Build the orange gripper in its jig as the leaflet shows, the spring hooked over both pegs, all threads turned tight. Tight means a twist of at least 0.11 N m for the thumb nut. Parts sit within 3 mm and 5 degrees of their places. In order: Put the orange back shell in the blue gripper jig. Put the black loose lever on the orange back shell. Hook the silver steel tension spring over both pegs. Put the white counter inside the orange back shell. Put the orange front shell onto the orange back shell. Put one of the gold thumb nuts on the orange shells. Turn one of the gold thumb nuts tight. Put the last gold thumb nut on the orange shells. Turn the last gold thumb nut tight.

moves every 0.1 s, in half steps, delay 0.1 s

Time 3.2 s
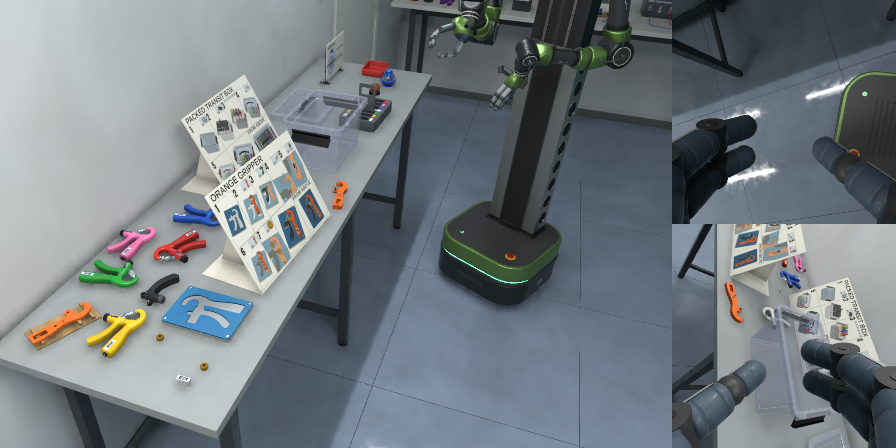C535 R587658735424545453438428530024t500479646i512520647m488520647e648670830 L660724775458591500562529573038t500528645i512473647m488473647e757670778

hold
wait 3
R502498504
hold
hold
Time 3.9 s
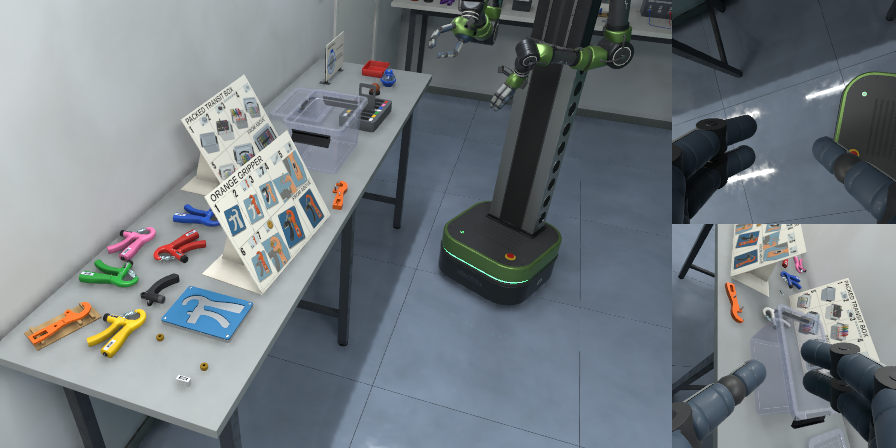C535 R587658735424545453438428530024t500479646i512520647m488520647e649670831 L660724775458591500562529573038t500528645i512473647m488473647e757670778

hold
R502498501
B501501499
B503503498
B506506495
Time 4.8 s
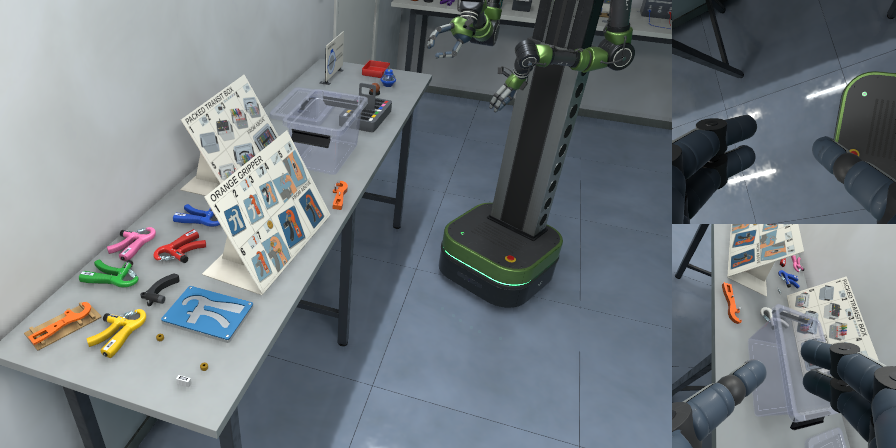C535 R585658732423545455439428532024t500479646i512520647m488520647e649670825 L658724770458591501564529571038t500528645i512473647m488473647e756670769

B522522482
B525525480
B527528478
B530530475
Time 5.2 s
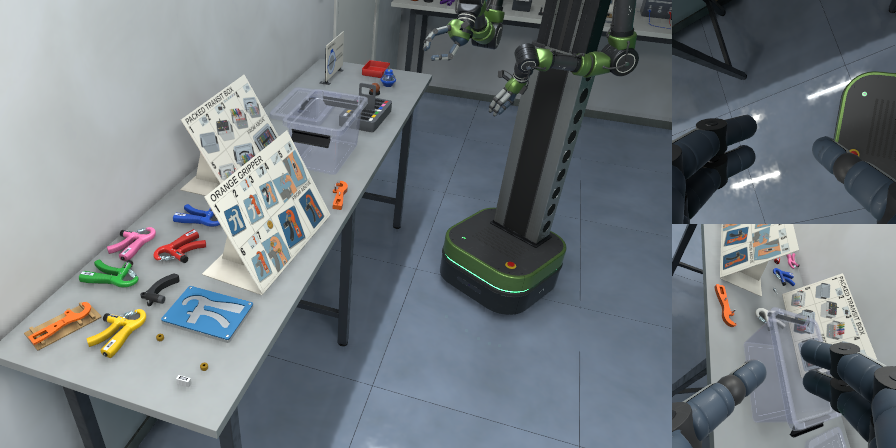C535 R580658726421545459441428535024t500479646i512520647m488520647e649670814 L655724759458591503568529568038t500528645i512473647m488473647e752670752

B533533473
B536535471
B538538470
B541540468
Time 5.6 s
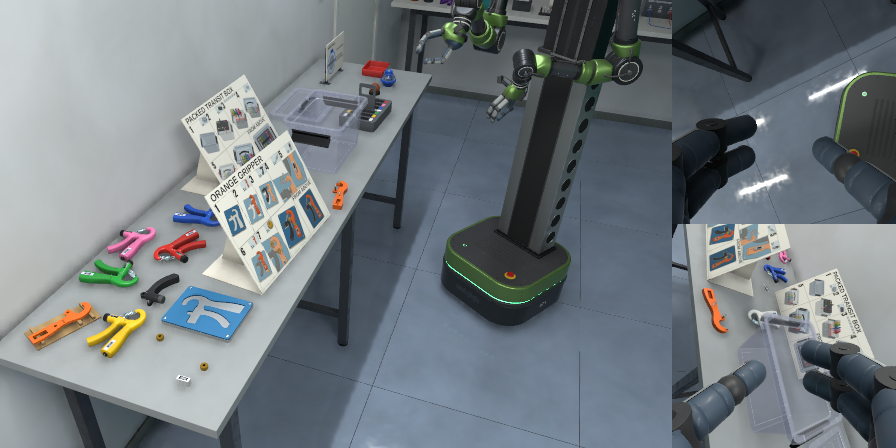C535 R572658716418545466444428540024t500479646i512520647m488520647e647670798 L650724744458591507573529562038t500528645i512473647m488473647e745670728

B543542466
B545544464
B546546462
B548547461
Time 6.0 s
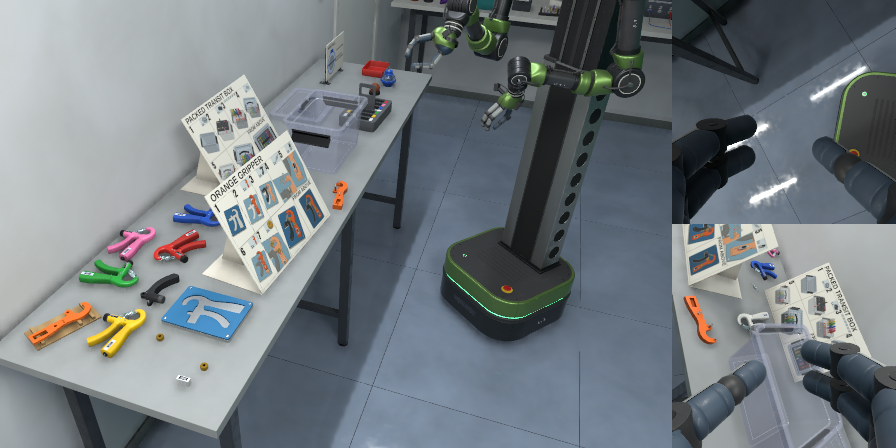C535 R560658705415545475448428545024t500479646i512520647m488520647e644670779 L641724725459591511579529554038t500528645i512473647m488473647e734670698

B550548460
B552550459
B553552458
B554552457
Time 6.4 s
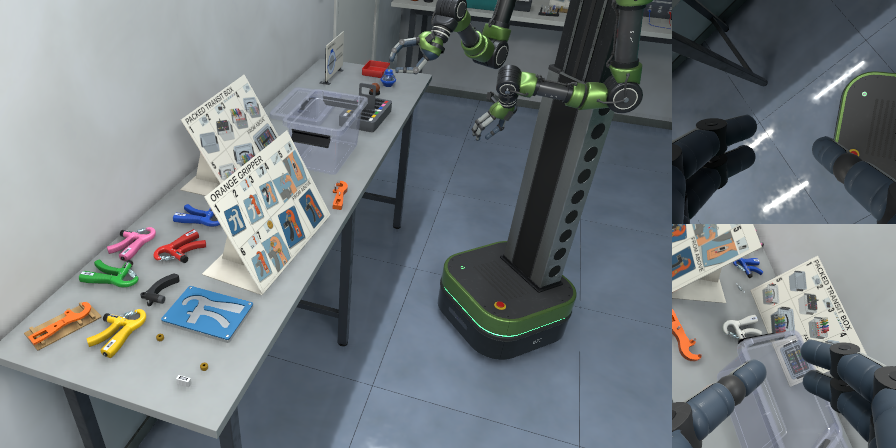C535 R546658694412545485454428551024t500479646i512520647m488520647e637670757 L628724704461591516585529544038t500528645i512473647m488473647e717670666

B554553457
B555553457
B556554456
B556554455
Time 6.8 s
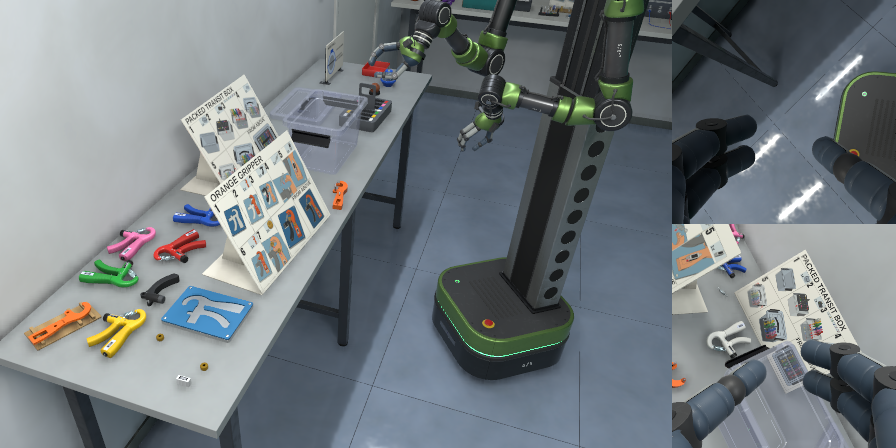C535 R529658684411545496461427557024t500479646i512520647m488520647e627670735 L611724683463591521590529533038t500528645i512473647m488473647e695670634

B556554455
B556553456
B555553457
B554553457
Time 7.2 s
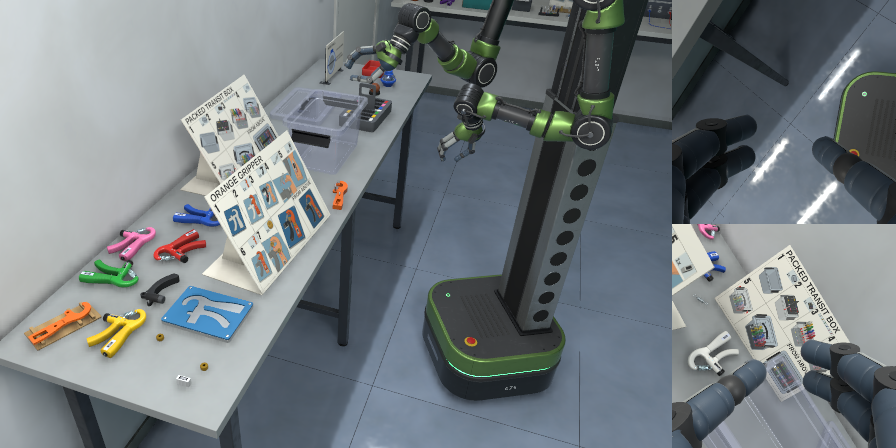C535 R510658676411545508469427561024t500479646i512520647m488520647e615670714 L592724665466591526593529521038t500528645i512473647m488473647e668670605

B554552457
B553551458
B552550459
B550549460
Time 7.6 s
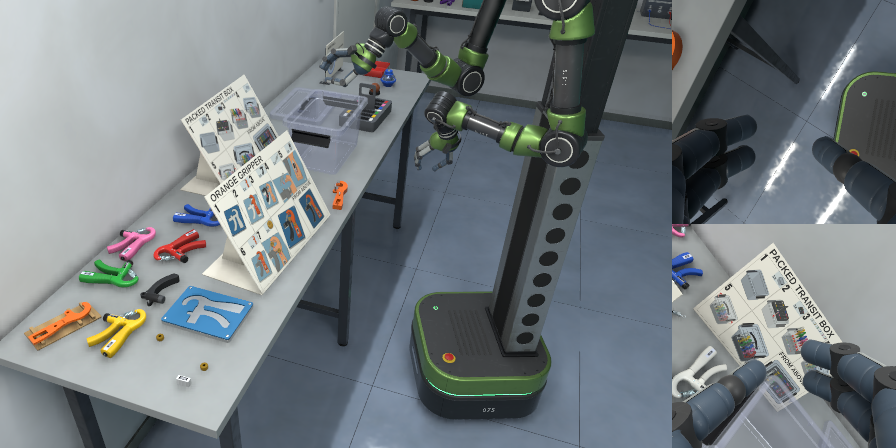C535 R491658671413545519476427565024t500479646i512520647m488520647e600670695 L571724649470591530595529509038t500528645i512473647m488473647e639670581

B549548461
B547546462
B545544464
B543542465
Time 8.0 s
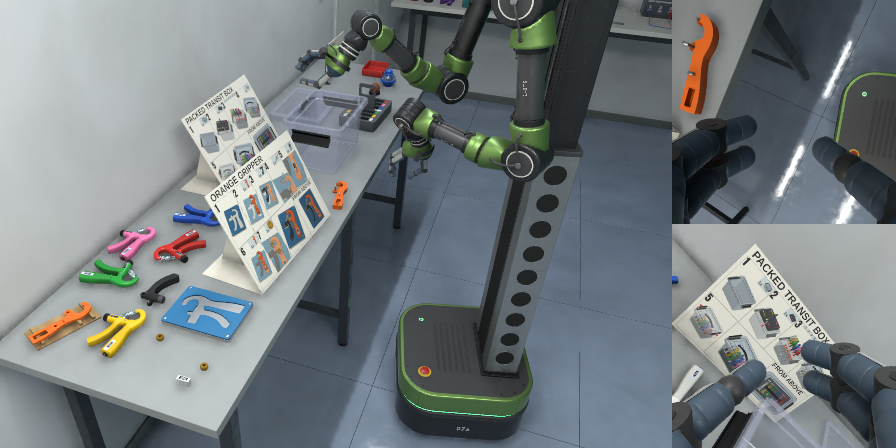C535 R474658669416545529484427567024t500479646i512520647m488520647e585670681 L550724638473591533596529498038t500528645i512473647m488473647e611670563

B541541467
B538538469
B536536471
B534533473
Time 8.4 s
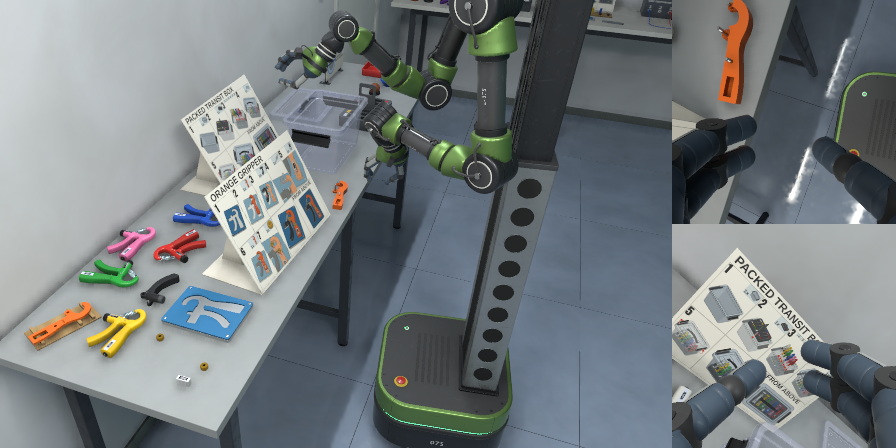C535 R459658668419545537490427568024t500479646i512520647m488520647e571670670 L533724630477591535595529489038t500528645i512473647m488473647e587670550

B531531475
B528528478
B525525480
L504498501 B522522482
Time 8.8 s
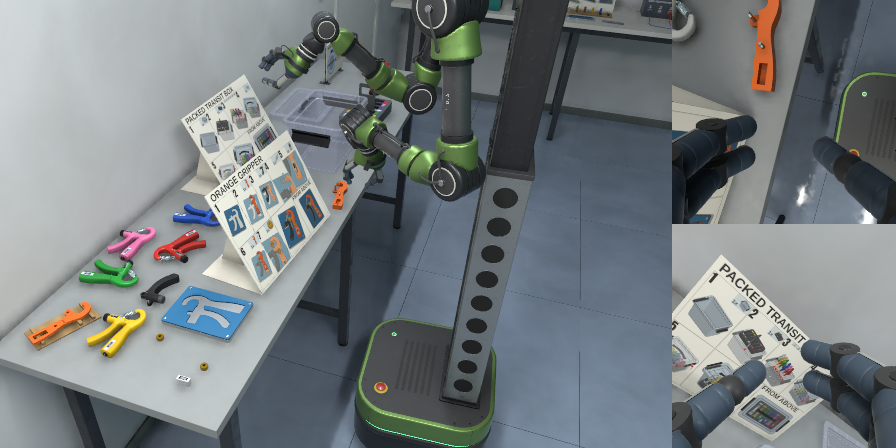C535 R448658669422545543495427569024t500479646i512520647m488520647e561670662 L518724626479591537594529482038t500528645i512473647m488473647e568670542

B519520484
B516517487
B513513489
B509510492
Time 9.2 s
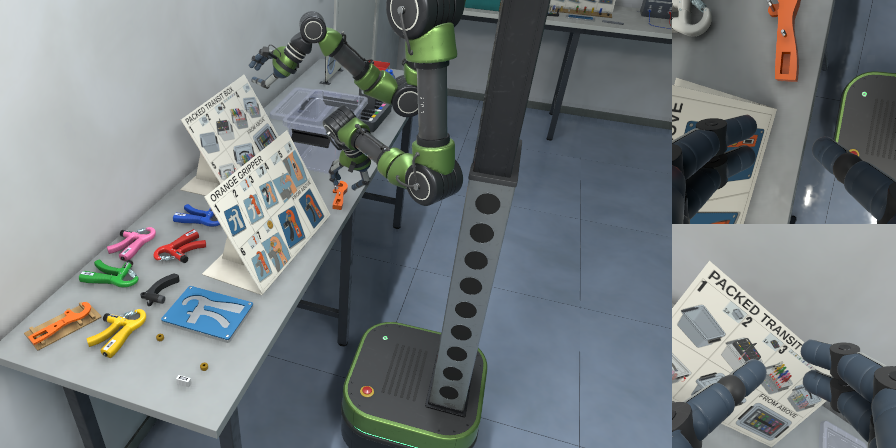C535 R441658669424545546498427569024t500479646i512520647m488520647e554670659 L510724623481591538593529478038t500528645i512473647m488473647e556670538

B506507495
B503503497
hold
hold
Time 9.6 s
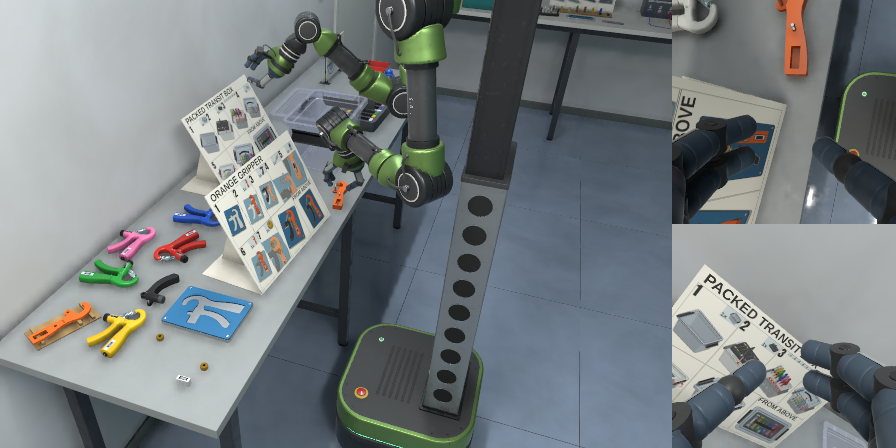C535 R440658670424545547499427569024t500479646i512520647m488520647e553670658 L507724622482591538593529477038t500528645i512473647m488473647e554670537

hold
hold
hold
hold
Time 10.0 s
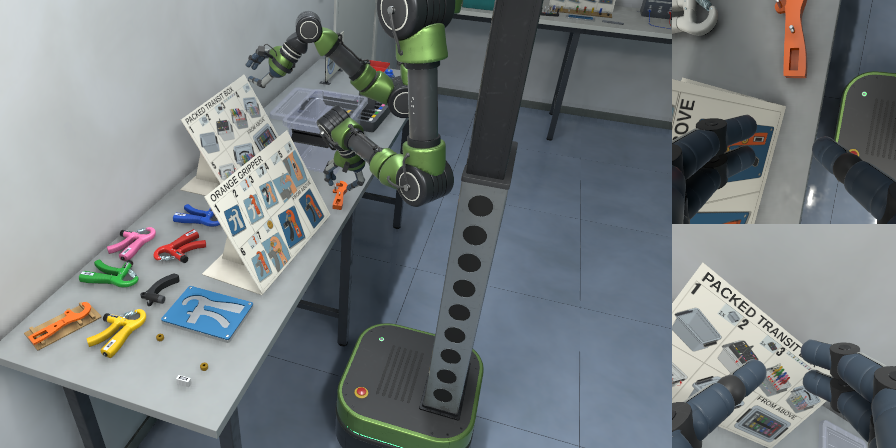C535 R440658670424545547500428569024t500479646i512520647m488520647e553670658 L508724623481591538593529477038t500528645i512473647m488473647e554670537

hold
hold
L503500503
L503506516495500498500
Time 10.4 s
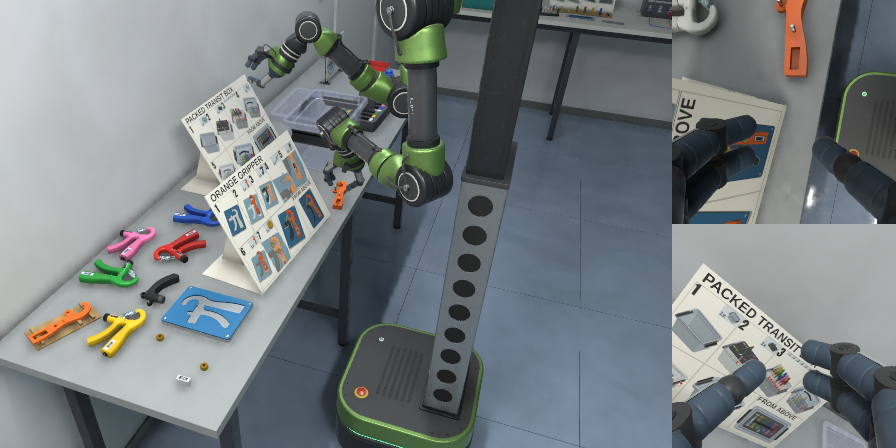C535 R440658670424545547500428569024t500479646i512520647m488520647e553670658 L508724623481591538593529477038t500528645i512473647m488473647e554670537

L502516536491498495500
L502532566483496490500
L505544593476494484500
L506554615469494483500
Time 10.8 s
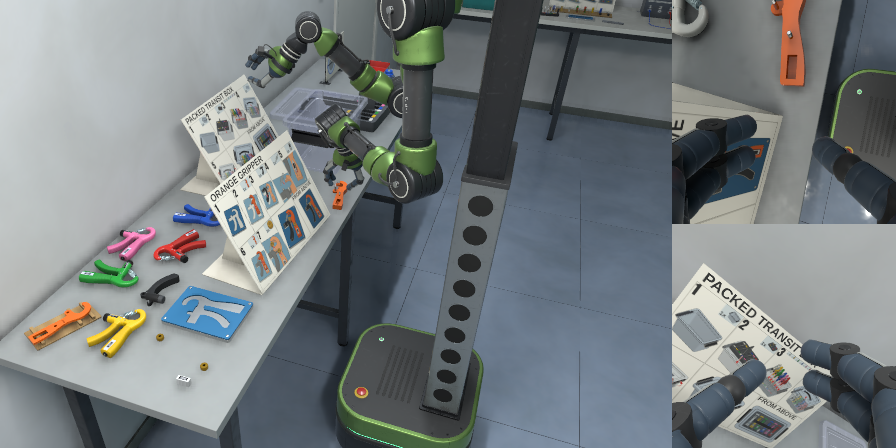C535 R440658670424545547500427569024t500479646i512520647m488520647e553670658 L508729632485594529595522476038t500528645i512473647m488473647e545672547

L507556623466492482500
L509556622466492482500
L510554613469492483500
L510546589474494485500
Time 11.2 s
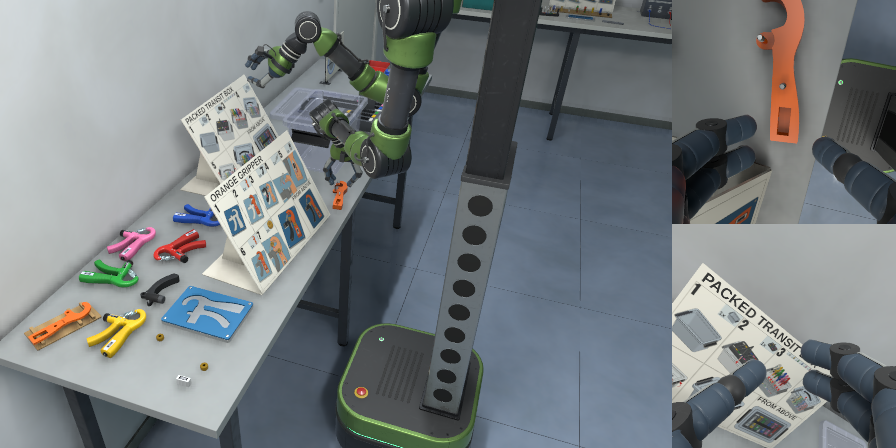C535 R440658670424545547500428569024t500479646i512520647m488520647e553670658 L509740654495600509597507478038t500528645i512473647m488473647e531670575

L507534562483496490500
L504518531491496493500
L502508510497498497500
hold
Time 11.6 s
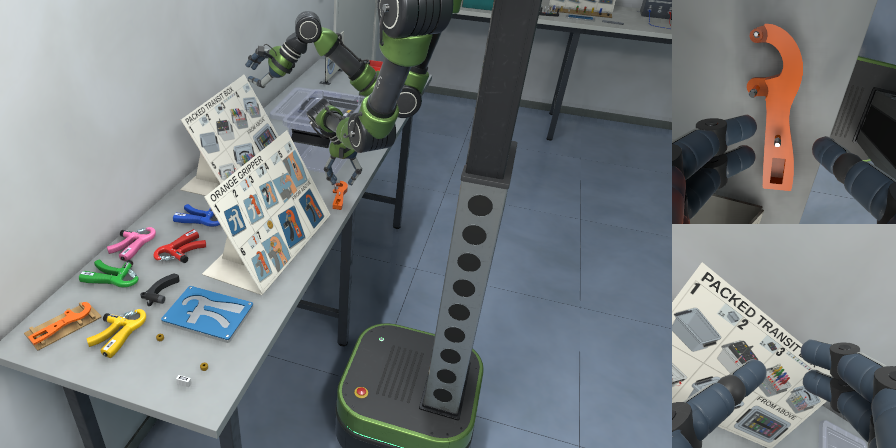C535 R440658671424545547500428569024t500479646i512520647m488520647e553670658 L510744662500600500598500480038t500528645i512473647m488473647e526664589

L503500497
hold
L501500497t500497500i500503500m500503500
L498510494t500494499i500505499m500505499
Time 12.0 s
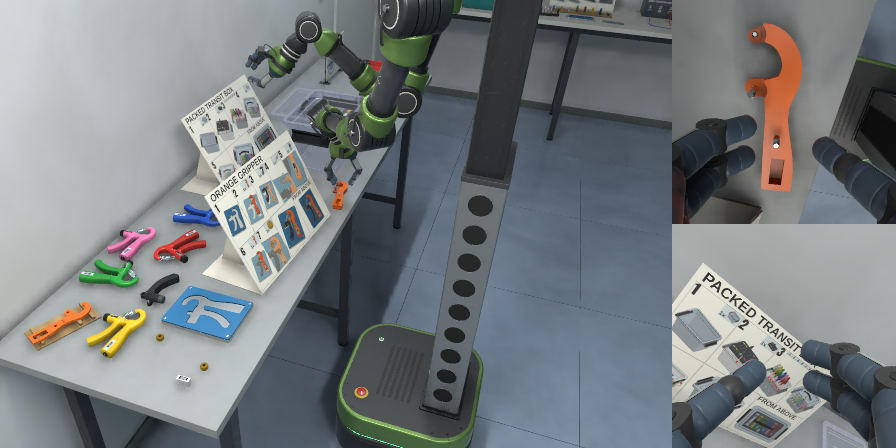C535 R440658670424545547500428569024t500479646i512520647m488520647e553670658 L510745662500600500598500480037t500528645i512474647m488474647e526664589

L493520490t500497500i500502500m500502500
L492528491501502502500t500493499i500506499m500506499
L493530490t500501500i500499500m500499500
L495528493
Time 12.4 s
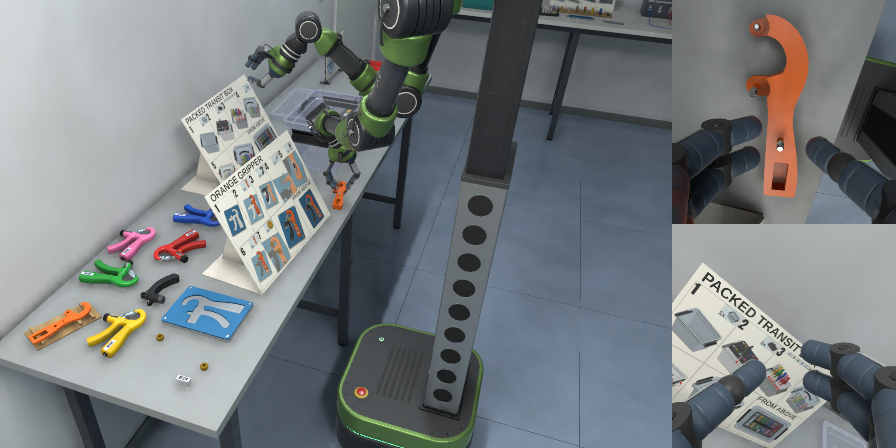C535 R440658670424545547500428569024t500479646i512520647m488520647e553670658 L508749660500600500598500479027t500522645i512478646m488478646e525664590

L498524496t500503501
L499522498
L502522499
L502520499
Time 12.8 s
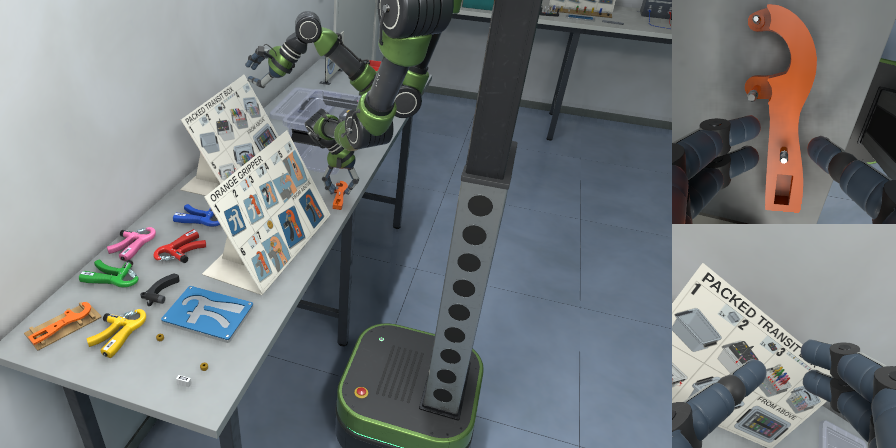C535 R440658670424545547500428569024t500479646i512520647m488520647e553670658 L508753660499600500598501479032t500525646i512476646m488476646e524663591

L502516499
hold
L501504497
hold
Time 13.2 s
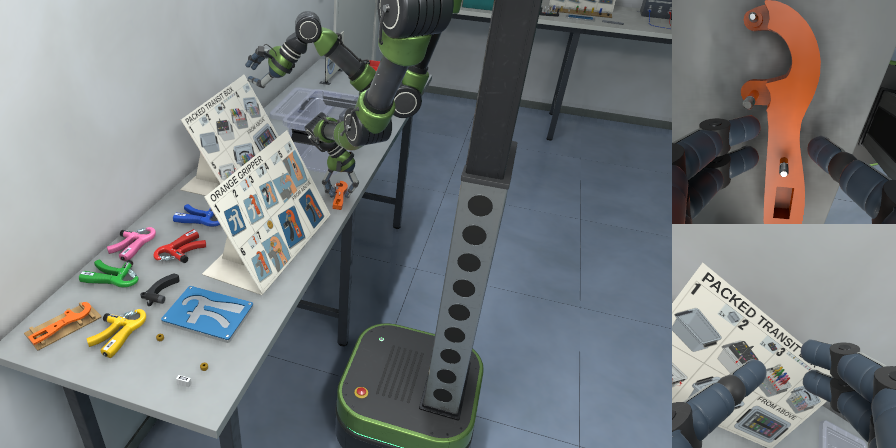C535 R440658670424545547500428569024t500479646i512520647m488520647e553670658 L508756660499600500598501479032t500525646i512476646m488476646e523663593

hold
hold
L502498499t500495500i500503500m500503500
Li500504500m500504500
Lt500495500
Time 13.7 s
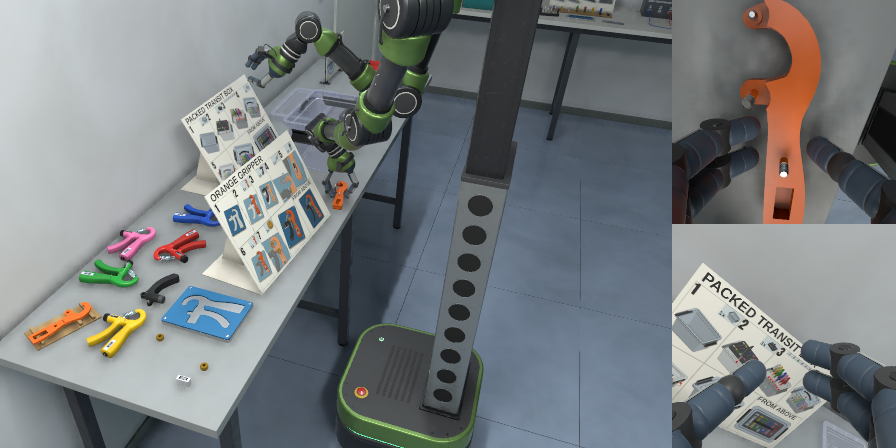C535 R440658670424545547500428569024t500479646i512520647m488520647e553670658 L508756660499600500598501479027t500522646i512477646m488477646e523663593

Lt500495500i500504500m500504500
Lt500495500i500504500m500504500
Lt500495500i500504501m500504501
Lt500500499i500501500m500501500
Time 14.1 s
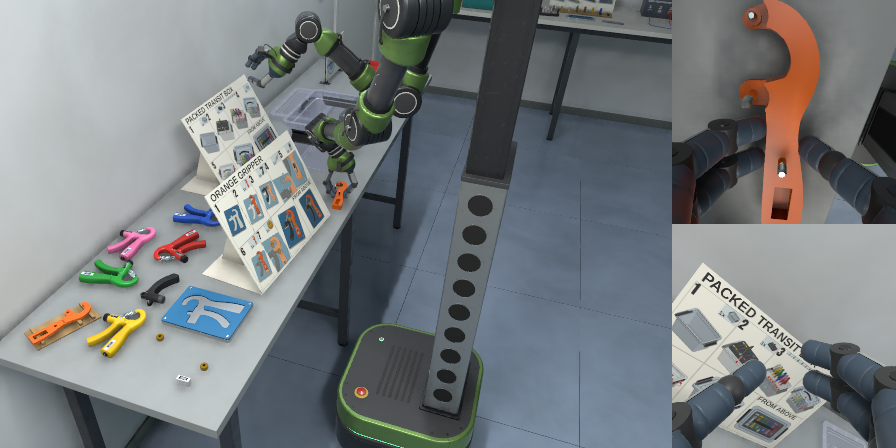C535 R440658670424545547500428569024t500479646i512520647m488520647e553670658 L508756660499600500598501479020t500518646i512481647m488481647e523663593

Lt500494498i500504499m500504499
Lt500488495i500508497m500508497
Lt500483493i500511496m500511496
L501496497i500511496m500512496
L501478497i500512496
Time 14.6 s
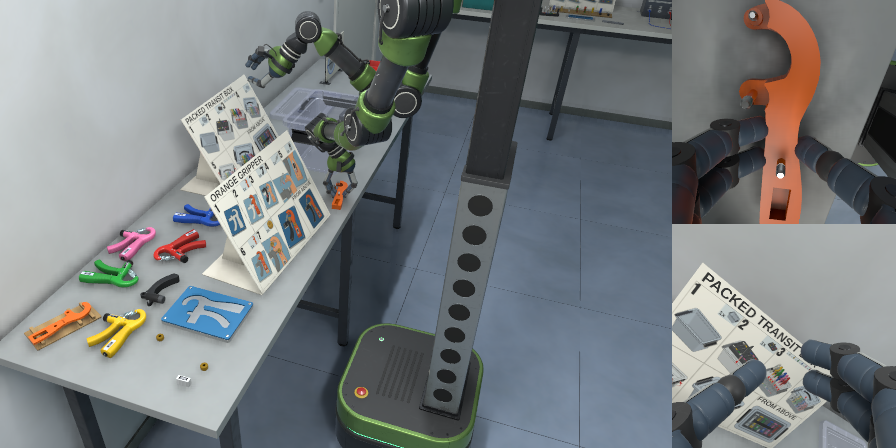C535 R440658670424545547500428569024t500479646i512520647m488520647e553670658 L508756660499600500598501479017t500515645i512482646m488481647e523663593

L501458493500498500500m500513495
L501434471503492501500
L500420439502484504500
L497416401503476507500
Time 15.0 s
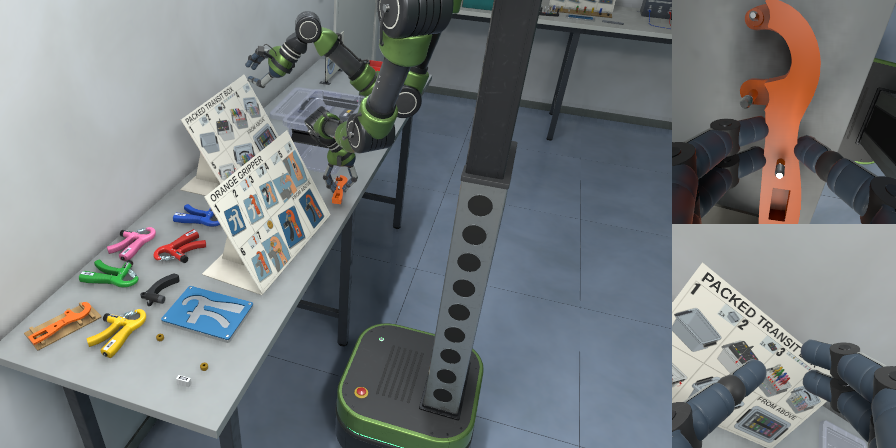C535 R440658671424545547499428569024t500479646i512520647m488520647e553670658 L508746656499600501599502483017t500515645i512482646m488482646e527667583

L494422374503468507500
L490434356505464507500
L485444350505462507500
L477452349503460507500
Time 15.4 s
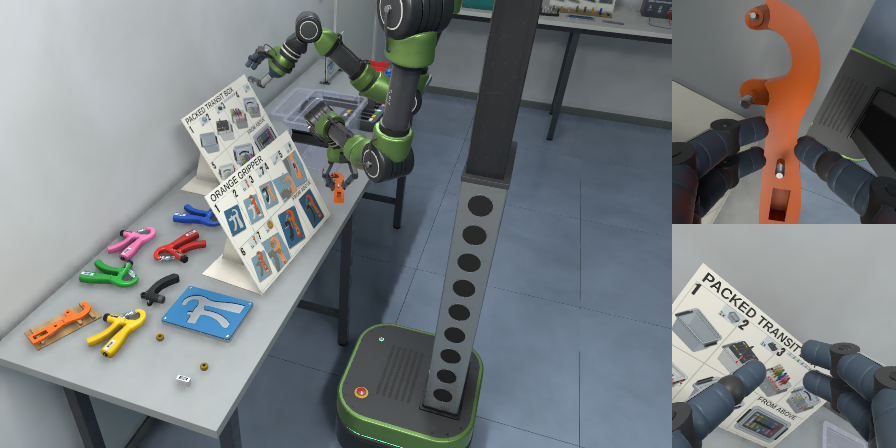C535 R440658670424545547499428569024t500479646i512520647m488520647e553670658 L506734633494600504600506504017t500515645i512482646m488482646e538673558

L470458350503458507500
L460464352501454508500
L454468352502448510500
L446472353500444511500
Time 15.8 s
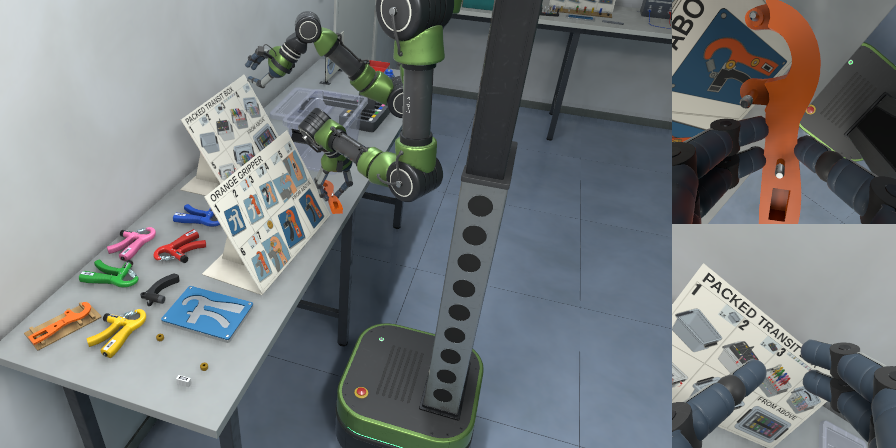C535 R440658670424545547499428569024t500479646i512520647m488520647e553670658 L499727607489599504595509531017t500515645i512482646m488482646e553671543

L442478355500440511500
L438482357498438512500
L437488357498436512500
L436492356496434511500
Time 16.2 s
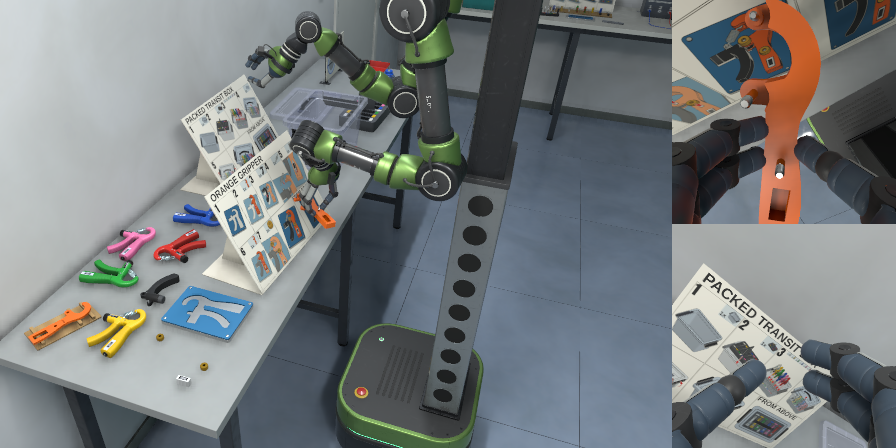C535 R440658670424545547499428569024t500479646i512520647m488520647e553670658 L488723582483599500577514563017t500515645i512482646m488482646e567669546

L436498356495436509500
L436502356496438506500
L434508356498442505500
L430516356501448502500t500486495i500513495
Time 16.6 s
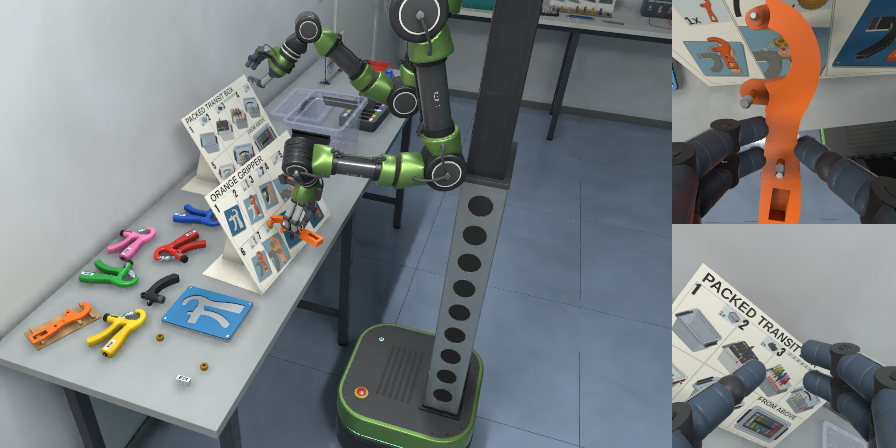C535 R440658670424545547499428569024t500479646i512520647m488520647e553670658 L477724557481598492548516586017t500515645i512482646m488482646e564670557

L427524360503454501500
L415532369506462498500
L404540382508470494500
L387550405511484491500
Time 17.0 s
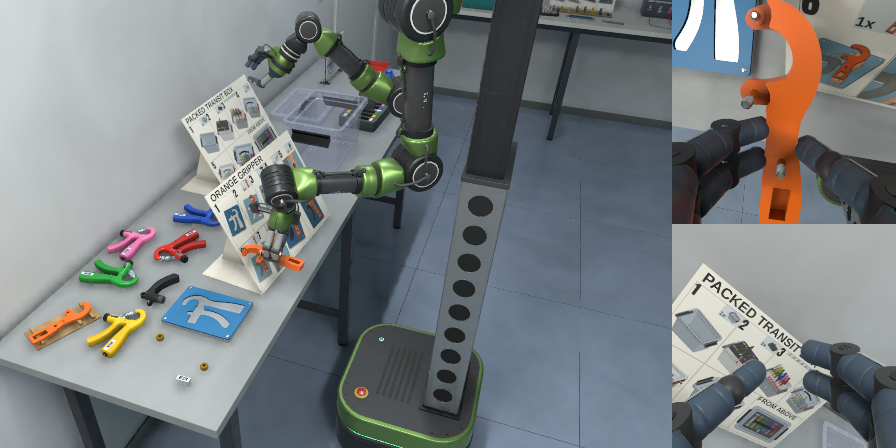C535 R440658670424545547499428569024t500479646i512520647m488520647e553670658 L462729534485599492525512596017t500516645i512482646m488482646e546673556

L376558429514494487500
L372564459512504486500
L377564483508508483500
L400556501503510486500
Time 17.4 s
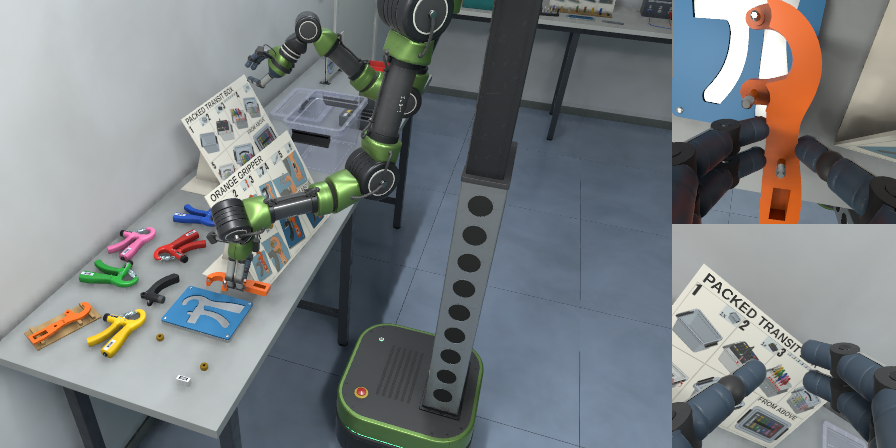C535 R440658670424545547499427569024t500479646i512520647m488520647e553670658 L440741524494600499526502597017t500516645i512482646m488482646e517669543

L428544509502510488500
L461526510499508494500
hold
hold
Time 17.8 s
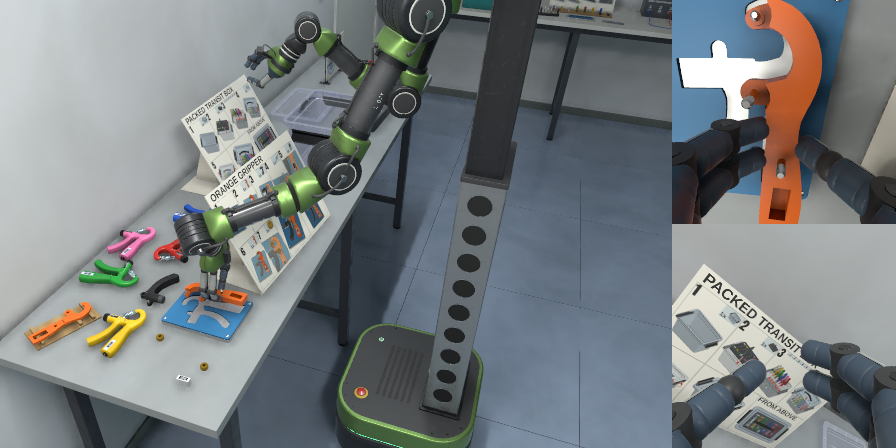C535 R440658670424545547499428569024t500479646i512520647m488520647e553670658 L430747525500600500530500595017t500516645i512482646m488482646e502663538

hold
hold
hold
hold
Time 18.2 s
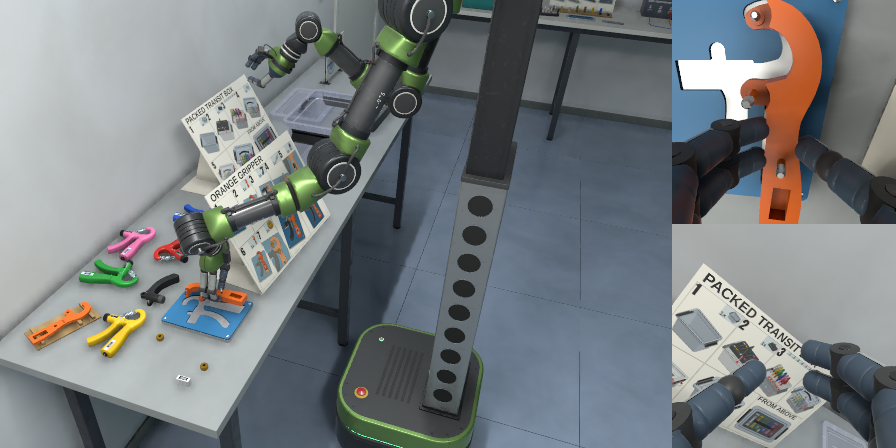C535 R440658670424545547499427569024t500479646i512520647m488520647e553670658 L431747525500600500531500595017t500516645i512482646m488482646e502663538

hold
hold
L503496503
hold
hold
